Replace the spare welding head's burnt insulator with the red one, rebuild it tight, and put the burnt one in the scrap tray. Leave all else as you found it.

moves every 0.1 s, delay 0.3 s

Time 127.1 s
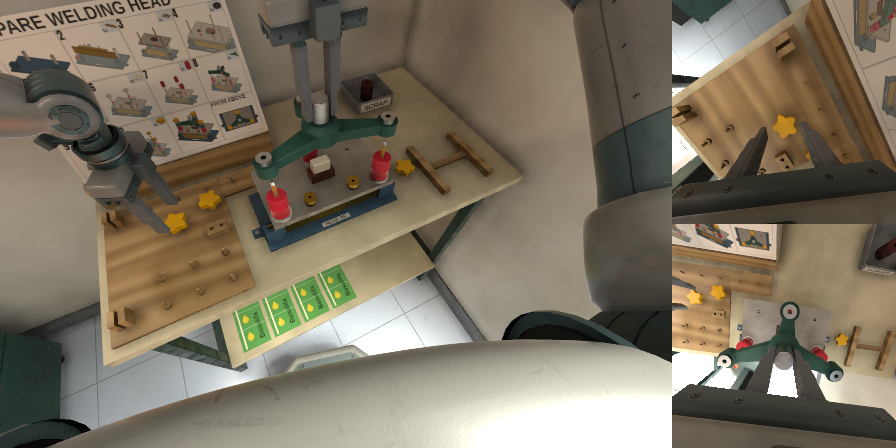C559 R492577348500600500590500544031e576524348 L409627329500600500493500600061e351527275

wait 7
R503496499 L502498499
hold
hold
L502499499
R501496498
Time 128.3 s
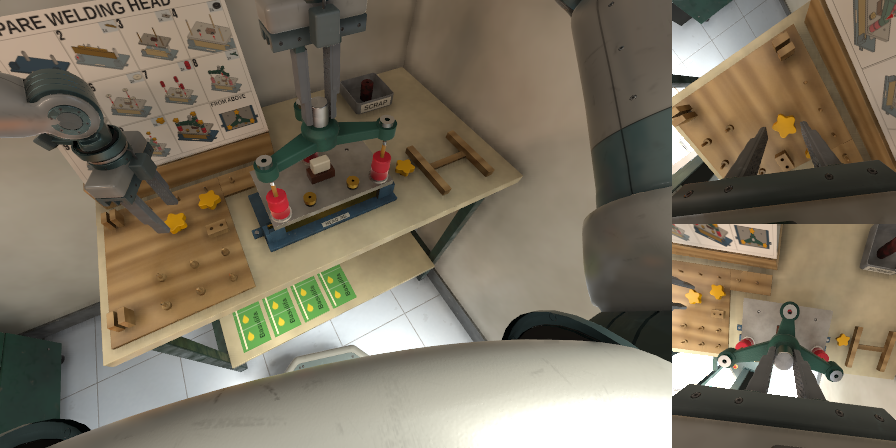C559 R492578348500600500590500544031e576525349 L409627329500600500493500600061e351527275

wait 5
R501497499
R501499498
R502502498
R502503497
R502503498
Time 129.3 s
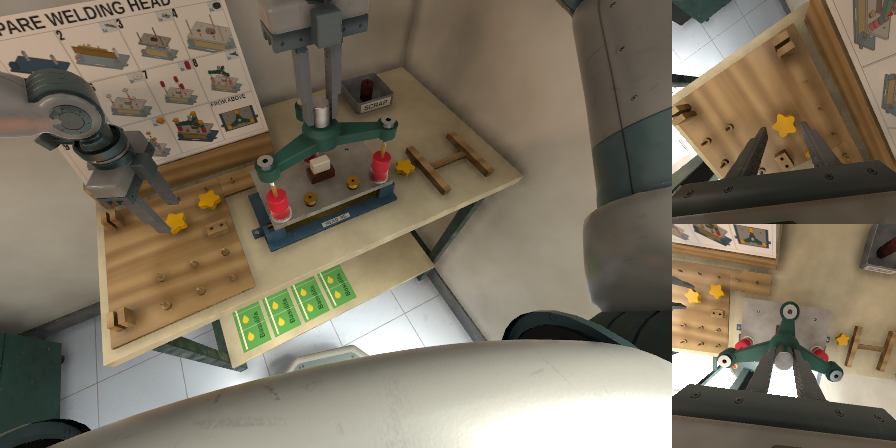C559 R493579348500600500590500544031e576525349 L410627329500600500493500600061e351527275

R501503498
R501503498
R501503498
R501503499
R501503499
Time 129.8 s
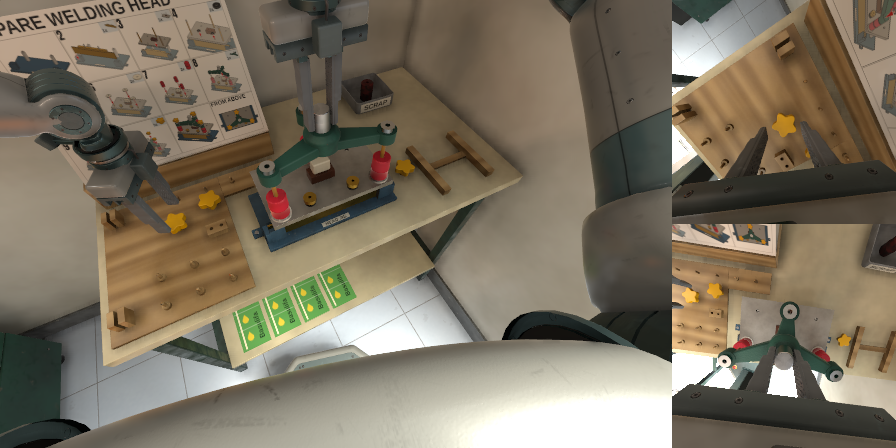C559 R493582348500600500590500544031e577527349 L410627329500600500493500600061e351527275

R501503499
R501503498
R501503498
R501503498
R502503499
